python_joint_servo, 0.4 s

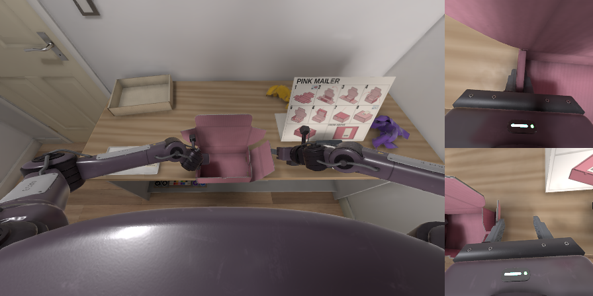R joints 65 80 -103 124 -20 -30 106, 446 -249 962, 56 19 -81, 11 -98 -15, 62. L joints 47 40 -87 102 -43 -56 126, 454 112 865, 45 1 -89, 2 -100 0, 9. Torso joints 859. Base. Head 0 60. Camera 119 -2 1553, 50 0 -87, 0 -100 0
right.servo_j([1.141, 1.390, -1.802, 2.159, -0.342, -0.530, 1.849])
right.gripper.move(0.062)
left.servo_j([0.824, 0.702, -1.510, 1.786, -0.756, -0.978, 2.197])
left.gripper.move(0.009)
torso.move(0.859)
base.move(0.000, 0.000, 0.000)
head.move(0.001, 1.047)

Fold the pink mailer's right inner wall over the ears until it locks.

right.servo_j([1.260, 1.145, -1.805, 2.202, -0.632, -0.768, 1.947])
left.servo_j([0.832, 0.708, -1.552, 1.787, -0.676, -0.988, 2.157])
left.gripper.move(0.000)
torso.move(0.857)
